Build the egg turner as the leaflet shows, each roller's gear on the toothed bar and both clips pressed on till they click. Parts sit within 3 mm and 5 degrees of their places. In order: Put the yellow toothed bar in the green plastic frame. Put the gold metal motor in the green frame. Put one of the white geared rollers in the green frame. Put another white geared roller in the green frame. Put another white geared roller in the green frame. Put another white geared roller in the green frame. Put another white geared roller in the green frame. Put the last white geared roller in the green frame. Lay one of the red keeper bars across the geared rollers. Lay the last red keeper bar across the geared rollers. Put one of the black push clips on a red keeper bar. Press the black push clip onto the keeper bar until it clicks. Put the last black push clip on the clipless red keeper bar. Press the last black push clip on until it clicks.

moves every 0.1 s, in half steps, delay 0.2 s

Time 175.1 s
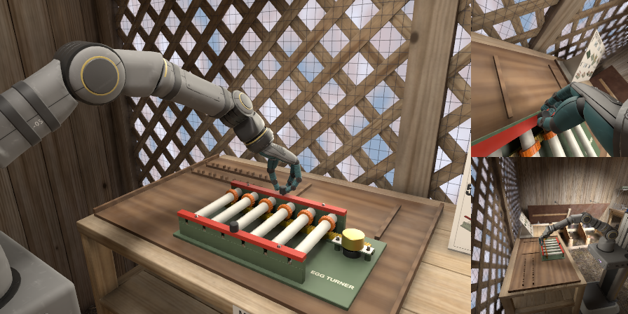C519 R525586440500600505599500488011t512525605i519548606m504549605e445512388

R500500500
hold
hold
Rt500503499i499498499m500499499
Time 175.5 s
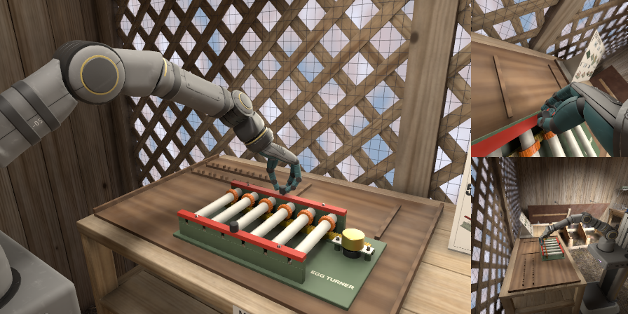C519 R525586440500600505599500488011t512524604i518548606m504549605e444512388

R500502500t500500501i500501500m500500501
R500500500t500499500m500501500
R500496500t500499500i500501500m500502500
R500488500t500498500i500502500m500503500
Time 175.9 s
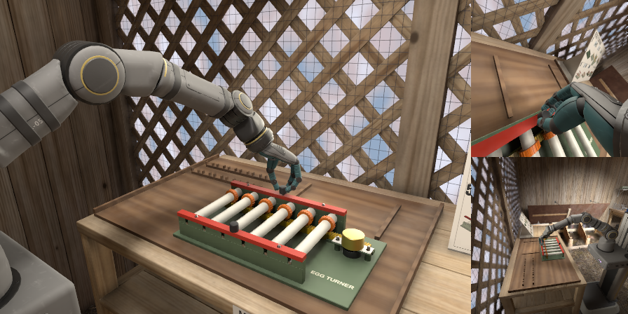C519 R525586440500600505599500488013t512524604i518549606m503549605e445512388

R500482500500502500500t500497500i500503500m500503500
R506478497i500503500m500504500
R511480497t500499500i500506500m500504500
R521486492t501502500
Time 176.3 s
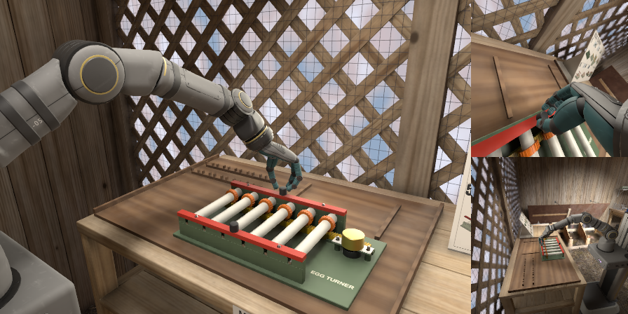C519 R525585440500600505599500488017t512522605i518551606m503552605e444512388

R525496491i500503499
R522506491e507516504
R513514495
R504516498i499500500
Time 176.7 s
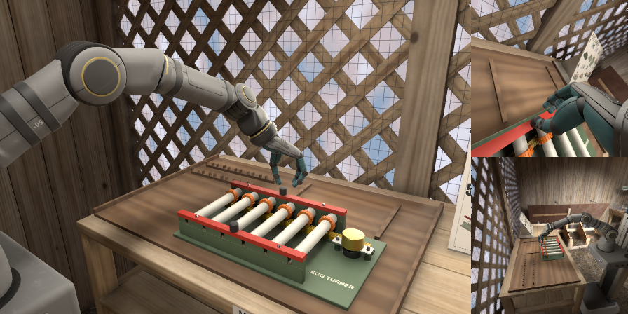C519 R528582439500600505599500487022t513522605i518557606m503556606e446513387

R500518500
R500520500
R500526500
R501528499
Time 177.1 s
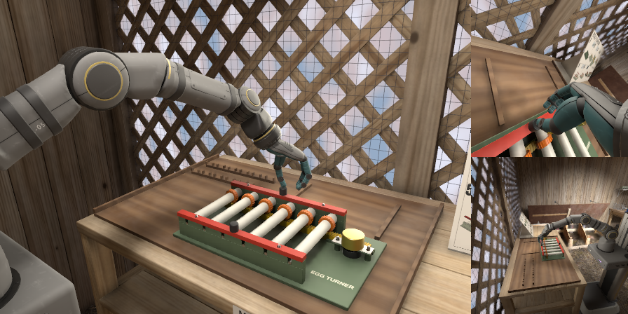C519 R529584439500600505599500487021t513523604i518557605m503556606e446514388

R501530499
hold
R503528500t500499501
Rt500498501
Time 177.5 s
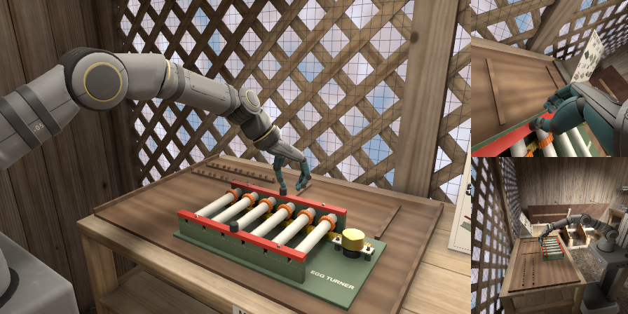C519 R529584439500600506599500488020t513524604i517557605m503556606e446515388

hold
Rt500498501
hold
R503522500
R503510500t500497502
R500500500
